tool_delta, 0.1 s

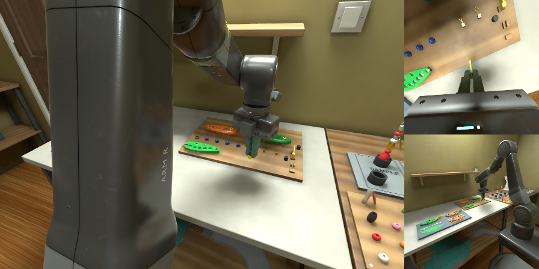R 131 344 453, 1 100 -1, 73 -1 -69, 7. Base. Camera 421, -2 53 85, 100 3 0

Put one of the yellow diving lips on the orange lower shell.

R461450498501499528493 B500500500
